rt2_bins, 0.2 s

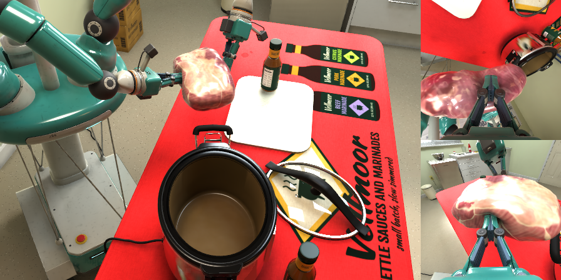R 395 289 269, -9 95 -32, 100 9 -1, 0. L 426 427 279, 34 -52 -78, 91 -4 42, 0. Camera 1233 -159 970, -59 40 -70, 53 85 3

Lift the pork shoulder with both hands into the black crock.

0 129 128 143 128 128 128 254 128 129 143 128 128 128 255
